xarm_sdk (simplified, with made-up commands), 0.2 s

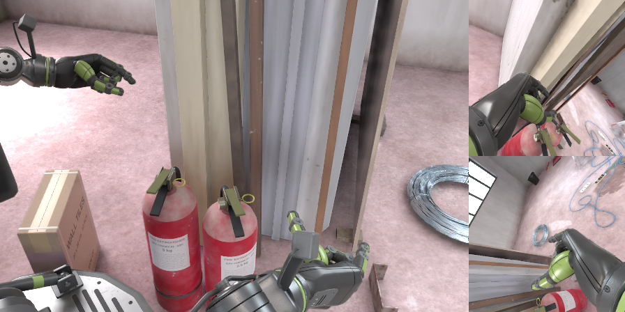R 439 -268 598, 69 70 -17, 62 -70 -36, 69, tips 15 -10 123, 15 104 124, 6 43 74, -10 40 66, -22 39 59. L 370 256 633, 55 -75 -36, -80 -60 4, 21, tips 15 -21 125, 15 -70 126, 6 -43 74, -10 -40 66, -21 -39 59. Camera 77 -519 1060, 48 63 -61, 80 -60 1
right.set_servo_cartesian([439.3, -267.8, 598.2, -115.4, -66.3, -21.0])
right.set_gripper_position(613)
right.move_thumb(15.0, -10.5, 123.3)
right.move_index(15.4, 104.0, 124.3)
right.move_middle(6.0, 43.5, 74.3)
right.move_ring(-9.7, 39.8, 65.9)
right.move_little(-21.7, 38.8, 59.4)
left.set_servo_cartesian([370.5, 256.1, 632.8, 174.1, -68.6, -47.5])
left.set_gripper_position(187)
left.move_thumb(15.1, -20.5, 124.8)
left.move_index(15.5, -69.9, 125.6)
left.move_middle(6.1, -43.4, 74.1)
left.move_ring(-10.0, -40.1, 66.4)
left.move_little(-21.1, -39.3, 59.5)

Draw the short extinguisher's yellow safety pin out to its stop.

right.set_servo_cartesian([431.9, -250.6, 581.7, -110.8, -60.2, -24.9])
right.set_gripper_position(614)
right.move_thumb(14.7, -10.5, 123.4)
right.move_index(15.4, 104.2, 124.3)
right.move_middle(6.0, 43.5, 74.6)
right.move_ring(-9.8, 40.1, 66.0)
right.move_little(-21.0, 38.8, 58.8)
left.set_servo_cartesian([381.7, 227.1, 620.5, 174.2, -62.5, -49.1])
left.set_gripper_position(63)
left.move_thumb(15.2, -31.1, 124.8)
left.move_index(15.4, -61.7, 125.6)
left.move_middle(6.0, -43.2, 74.7)
left.move_ring(-10.1, -40.2, 66.4)
left.move_little(-21.6, -39.2, 59.4)
